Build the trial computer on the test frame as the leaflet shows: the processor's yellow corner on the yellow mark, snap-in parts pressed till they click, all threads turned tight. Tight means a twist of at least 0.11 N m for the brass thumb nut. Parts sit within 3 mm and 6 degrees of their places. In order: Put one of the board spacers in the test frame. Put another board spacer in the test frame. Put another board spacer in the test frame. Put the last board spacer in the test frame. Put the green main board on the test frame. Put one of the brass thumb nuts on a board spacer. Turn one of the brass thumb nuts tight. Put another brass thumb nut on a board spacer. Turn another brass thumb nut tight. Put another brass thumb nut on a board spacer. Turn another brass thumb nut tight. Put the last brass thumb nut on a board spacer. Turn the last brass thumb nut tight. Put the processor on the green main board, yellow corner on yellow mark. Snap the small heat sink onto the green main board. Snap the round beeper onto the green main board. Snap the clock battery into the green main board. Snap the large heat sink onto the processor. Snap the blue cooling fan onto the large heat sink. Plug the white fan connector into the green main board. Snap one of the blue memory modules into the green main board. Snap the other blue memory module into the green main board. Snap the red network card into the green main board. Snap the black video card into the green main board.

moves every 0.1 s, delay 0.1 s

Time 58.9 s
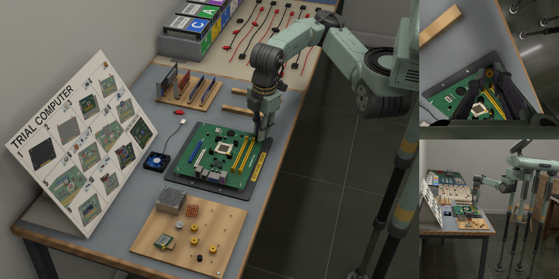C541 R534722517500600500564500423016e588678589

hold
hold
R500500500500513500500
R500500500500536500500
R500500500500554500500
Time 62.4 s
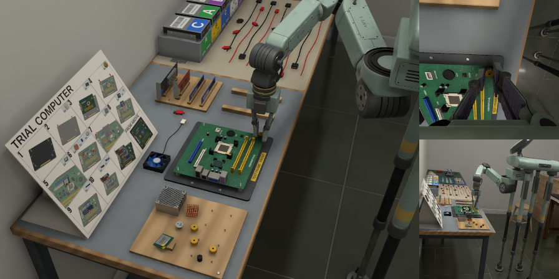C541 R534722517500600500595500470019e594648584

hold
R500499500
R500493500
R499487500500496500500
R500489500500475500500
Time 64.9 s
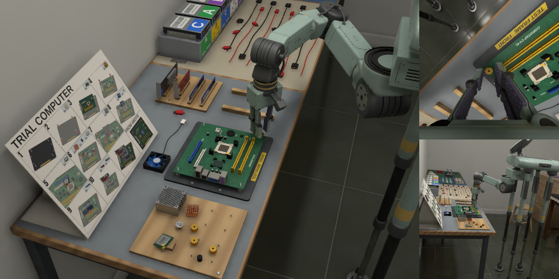C541 R534718517500600500426500433024e589670588

R499500500500440500500e500495499
R500500501500440500500
R500500500500440500500e498502499
R500500500500440500500e500499500
R500501500500444500500
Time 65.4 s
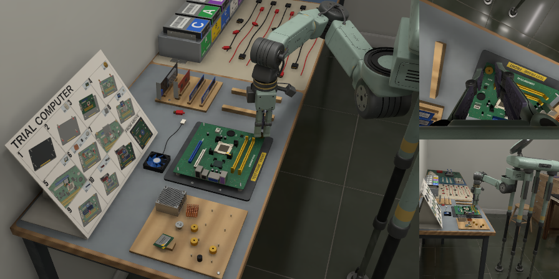C541 R534718517500600500526500404024e589670588

R500507500500465500500
R499513500500487500500
R500510500
hold
hold
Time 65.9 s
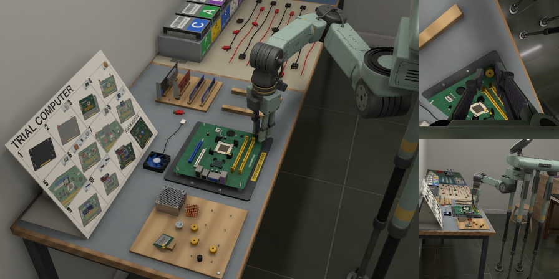C541 R534722517500600500564500423024e589674589

hold
R500500500500500500477
hold
hold
hold
hold
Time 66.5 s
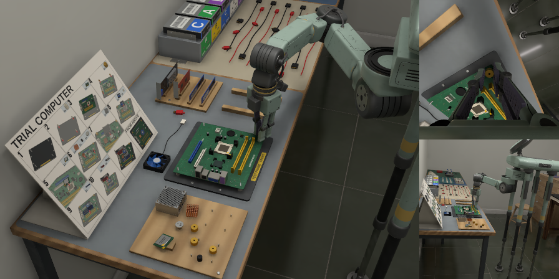C541 R534722517500600500564500423016e589674589

hold
hold
hold
R500500500500513500500
R500500500500536500500
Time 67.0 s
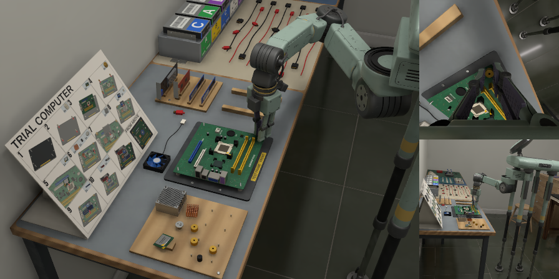C541 R534722517500600500562500422016e589674589

R500500500500553500500
R500500500500560500500
R500500500500560500500
R500500500500560500500
R500500500500560500500
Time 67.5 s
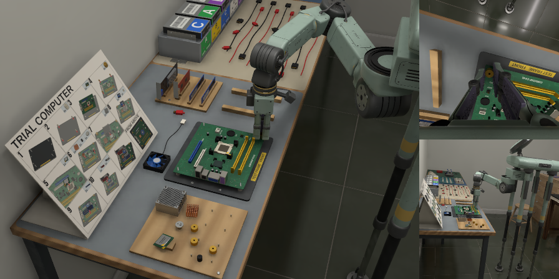C541 R534722518500600500481500402015e591667588

R500500499501560500500e503475496
R500500499501560500500
R500500499500561500500
R499500499500561500500
R499500499500561500500
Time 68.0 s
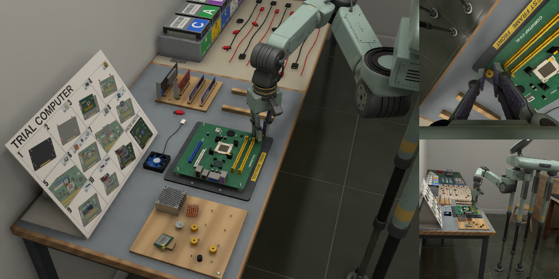C541 R534722518500600500401500484015e593653586

R499500499500560500500e501488496
R499500499500559500500e500497499
R499500499500560500500e499497499
R499500499500561500500e499502501
R499500499500559501500e499502500
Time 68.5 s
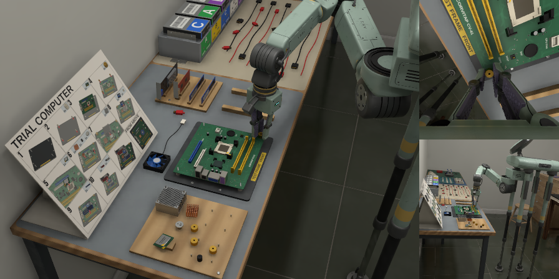C541 R535722517500600500440500580015e594650585

R498500499500560501500e498505501
R498500500501561500500e498497499
R498500500501560500500e498503501
R498500500501560501500e499500500
R499500500501560501500e499502501
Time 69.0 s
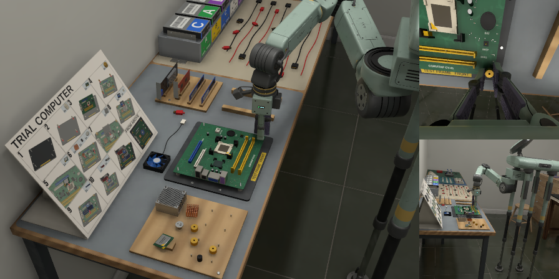C541 R534722517501600500544500590015e593651585

R499500500501561501500e499499500
R499500500500560500500e500499499
R499500501500561500500e500501500
R499500501500559500500
R499500501501547500500e501489497
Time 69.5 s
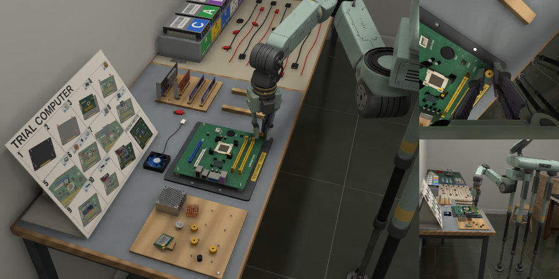C541 R534722517500600500599500513015e593650585

R499500500501525500500
hold
hold
R499500500500500500510
R499500500500500500507
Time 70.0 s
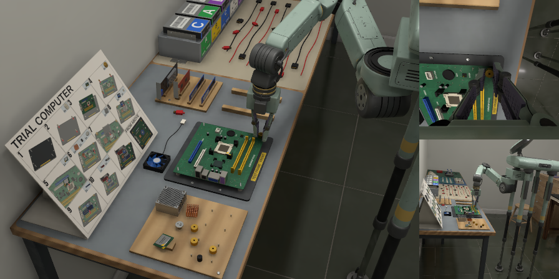C541 R534722517500600500595500470015e593648584

hold
hold
R500499500
R500493500
R500487500500496500500
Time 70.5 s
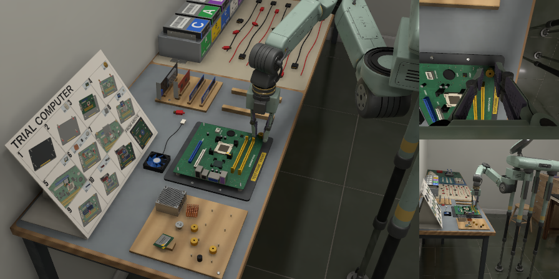C541 R534722517500600500595500470023e594647584

R501490500500475500500
R500496500500453500500
R500500500500441500500
R500501500500441500500e494526507
R500500500500441500500
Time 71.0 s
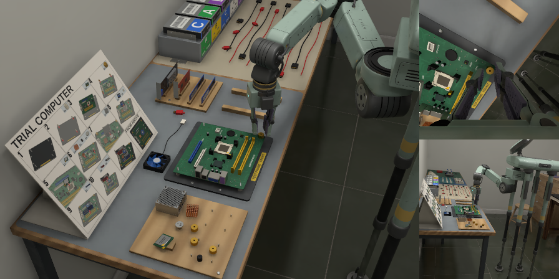C541 R534718517500600500593500536023e593655586

R500500500500439499500
R500500500500439499500
R500500499500439500500e494525504
R501500500500441500500
R501501500500440500500
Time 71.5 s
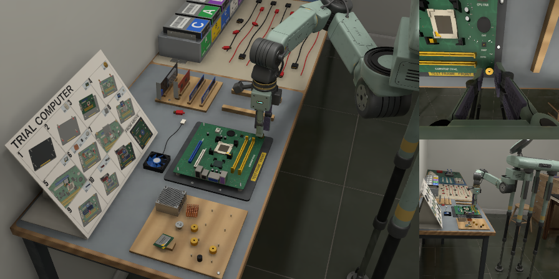C541 R534718517500600500510500599023e589667588

R500500500500440500500e498506500
R500500500500439500500e500501500
R500500501500440499500
R500500500500440499500e501498501
R500500500500439500500e501498500
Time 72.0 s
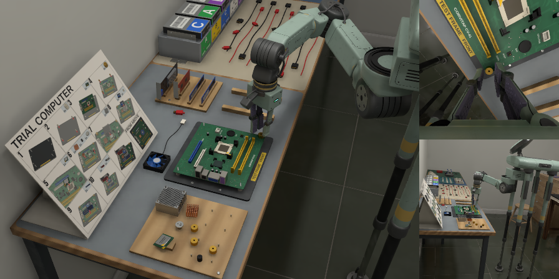C541 R534718517500600500417500556023e589670588

R501500500500439500500e500501500
R500500500500441500500e501497500
R500501501500439500500
R500500501500440500500e501497499
R500500500500439499500e500497500
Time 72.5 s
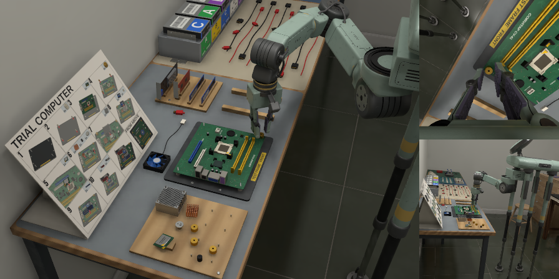C541 R534719517500600500413500450023e589670588

R500500500500440499500e498503500
R499500500499440500500e501500500
R499500500500439500500
R500500500500440500500e497508500
R500500500500440500500
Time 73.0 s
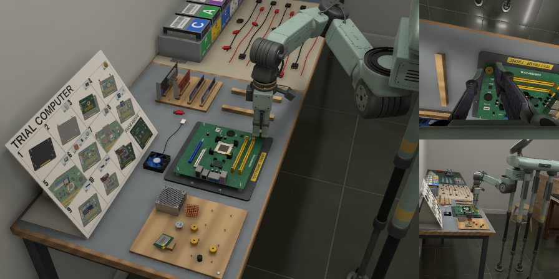C541 R534718517500600500505500400023e588672588

R500501500500444500500
R500507500500465500500
R500513500500487500500
R500510500
R500504500
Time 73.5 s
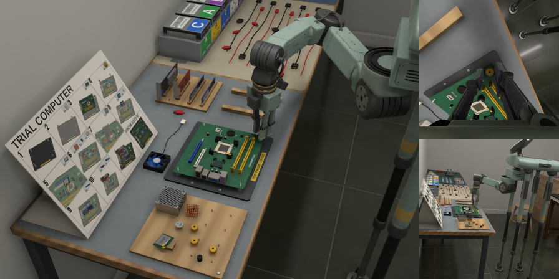C541 R534722517500600500564500423023e587678589

hold
hold
R500500500500500500478
hold
hold
hold
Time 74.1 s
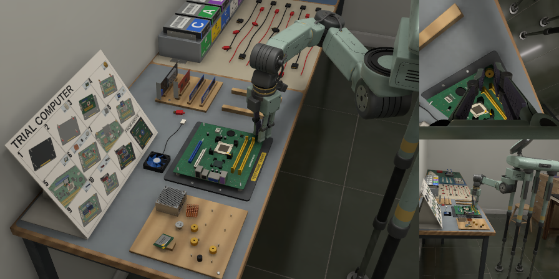C541 R534722517500600500564500423017e587678589

hold
hold
hold
hold
R499500500500513500500
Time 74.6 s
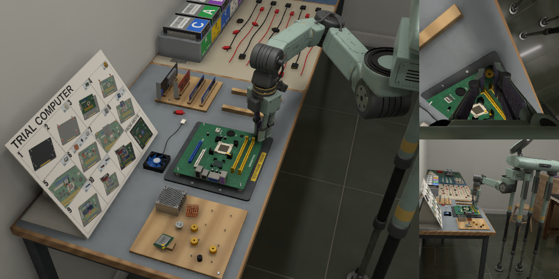C541 R534722517500600500564500423015e588678589

R499500500500537500500
R499500500500554500500
R500500500500560500500
R500500500501561500500
R500500500501562500500
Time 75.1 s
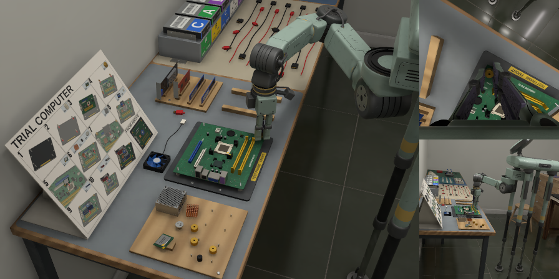C541 R534722518500600500504500400015e589674589

R500500500500562500500
R500500500500561500500
R500500500501561500500
R499500499501560500500
R499500499501560500500
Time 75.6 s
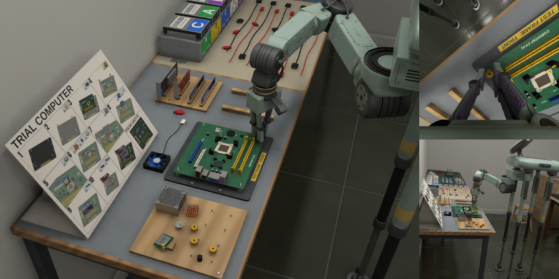C541 R534722517500600500408500462015e592662588

R499500499501561500500
R499500500500560501500
R499500500500560501500
R499500499501560500500
R499500499501560500500e499492498
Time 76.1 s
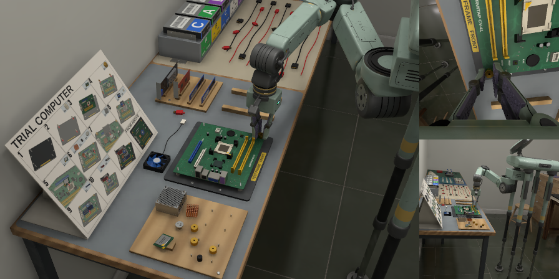C541 R534722517500600500424500565015e593650585

R499500500501561501500e499500500
R499500500500560501500e501500500
R499500500501560501500e499501500
R499500500501560500500
R499500500501561500500e498502501
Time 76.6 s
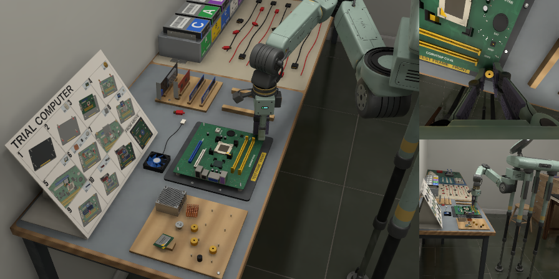C541 R534722517500600500523500597015e593650585

R499500500501561500500
R499500500501560500500e499503502
R499500500501561500500e499500500
R499500500501559500500
R499500500501560500500e501480493
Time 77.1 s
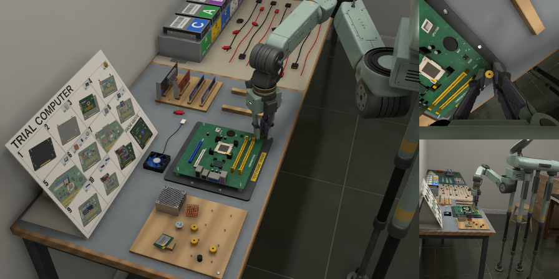C541 R534723517500600500597500524015e594649584

R499500500501548500500e500490497
R499500500500525500500
hold
hold
R499499500500500500510
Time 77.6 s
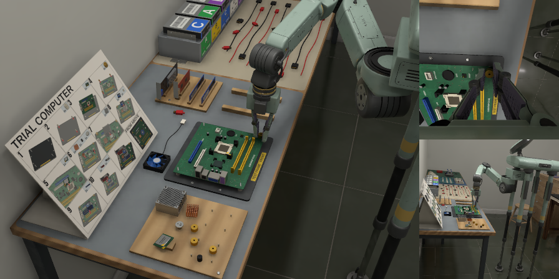C541 R534723517500600500595500470015e594646584

R499499500500500500508
hold
R500500500
R500499500
R500493500
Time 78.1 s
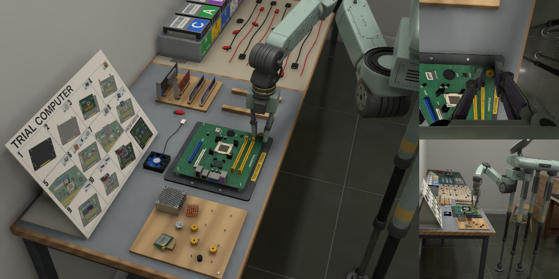C541 R534722517500600500595500470023e594646583

R500487500500496500500
R500490500500476500500
R500497500500454500500e496520507
R500500500500442500500
R500501500500440500500
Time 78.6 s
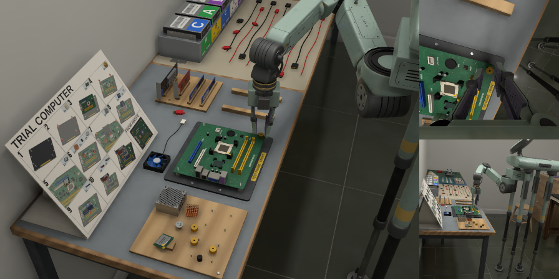C541 R534719517500600500599500514023e593652585

R500500499500441500500
R501500499500441500500e494524505
R501500500500440500500
R500500500500440500500
R500500500500440500500
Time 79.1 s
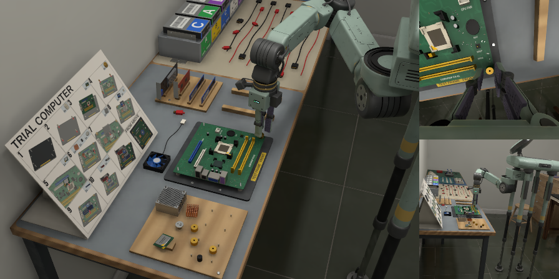C541 R534719517500600500535500594023e591663588

R500501500500440500500e493523501
R500501500500441500500
R500500500500441500500e499503500
R501500500500441500500
R501500501500441500500e500501499
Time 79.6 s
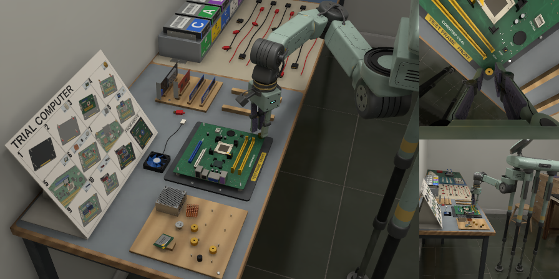C541 R534719517500600500433500574023e589670588

R500500500500441500500e500496499
R500500500500440500500
R500500500500441500500e500500500
R500501501500445500500e502497500
R500508501501465500500
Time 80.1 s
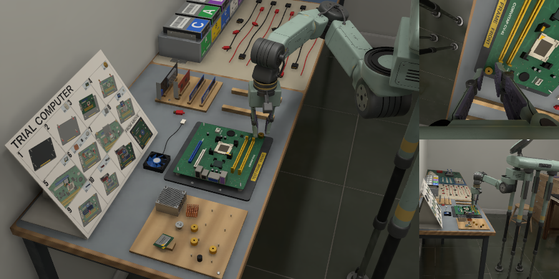C541 R534719517500600500403500477023e589670588

R500513500500486500500
R500510499
hold
hold
R500500500500500500477
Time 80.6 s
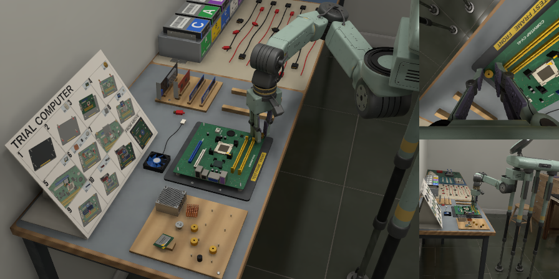C541 R534722517500600500410500456023e589672589

hold
hold
hold
hold
hold
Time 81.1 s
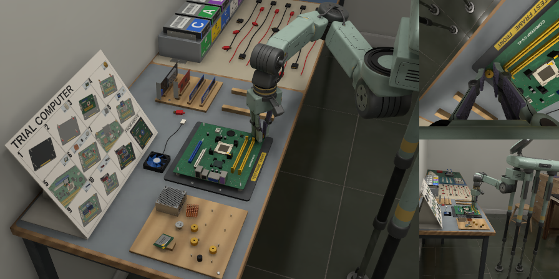C541 R534723517500600500410500456016e589672589

hold
hold
R499499500500504500500
R499499500500522500500
R499499500500542500500
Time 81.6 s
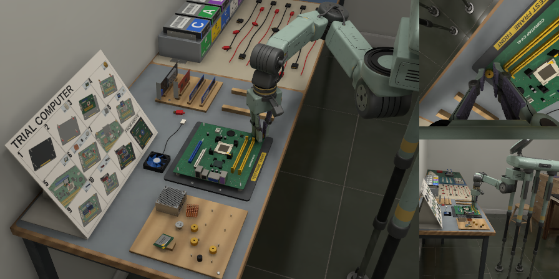C541 R534723517500600500405500468015e590671589

R499499500501552500500
R499499500501555500500
R499499500500555500500
R499499500500554501500
R499499500501554501500
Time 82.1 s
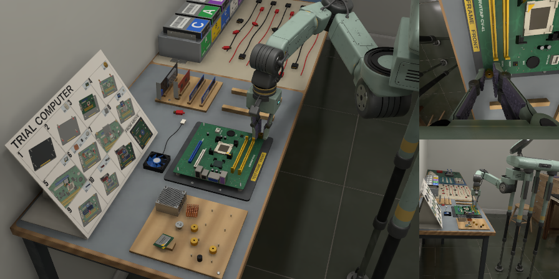C541 R534723517500600500420500559015e591662588

R499499500501555500500
R499499500501554500500
R499499500501555501500
R499499500501554501500
R499499500501555500500e502484496
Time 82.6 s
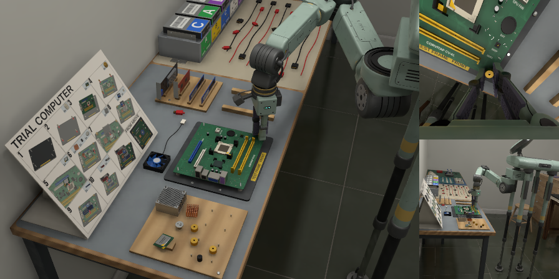C541 R534723517500600500506500600015e593651585

R499499500501553500500e499501501
R499499500501554500500
R499499500501555500500e498498499
R499500500500555501500e500501500
R500500500500557501500
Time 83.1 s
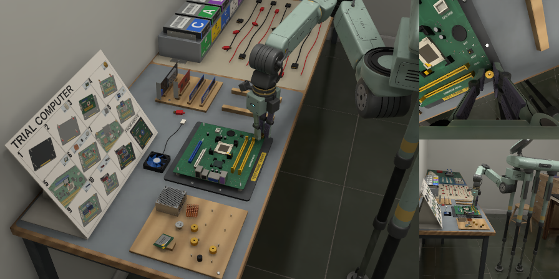C541 R534723517500600500586500552016e593651585

R500500500500552500500e500502500
R499499500500533500500e497511502
R499499500500514500500
hold
hold
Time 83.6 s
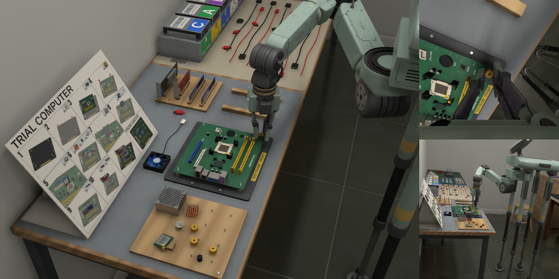C541 R534723517500600500600500505015e593652585

R499499500500501500510
hold
hold
hold
hold
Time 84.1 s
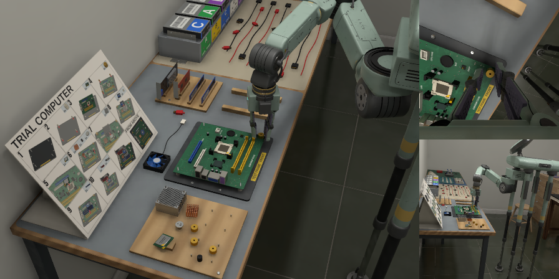C541 R534722517500600500600500504025e593652585

hold
R500491500
R500482499500499500500
R498478496500498500500
R495480490500495500503
R488487477500487500500
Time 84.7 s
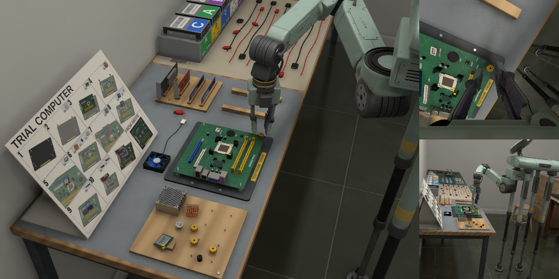C541 R533714515500600500600500508025e592648584

R480495464500480500500
R474500453500474500500e438502479
R471501448500471500500e434505472
R470500445500469500500e435505466
R470500445500469500500e440505461
